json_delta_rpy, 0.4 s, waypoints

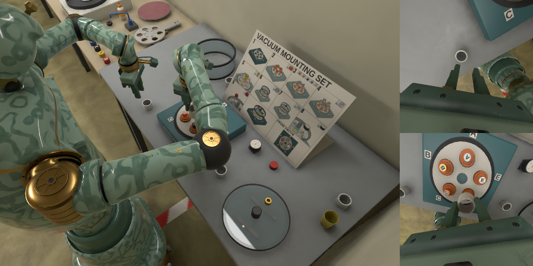R 491 -56 151, -1 -1 -100, 51 -86 0, 37. L 383 172 115, 1 0 -100, -69 -72 -1, 30. Base. Camera 209 -588 842, 28 51 -81, 83 -55 -6

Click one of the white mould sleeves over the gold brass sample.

{"right": {"position": {"x": 47.0, "y": 70.8, "z": 0.0}, "rotation": {"roll": -0.2, "pitch": -0.8, "yaw": 0.0}, "grip": 0.24}, "left": {"position": {"x": -0.4, "y": -0.2, "z": -0.5}, "rotation": {"roll": -0.4, "pitch": -0.2, "yaw": 0.0}}, "base": {"forward": -0.4, "left": 0.1, "turn_left": 0.0}}
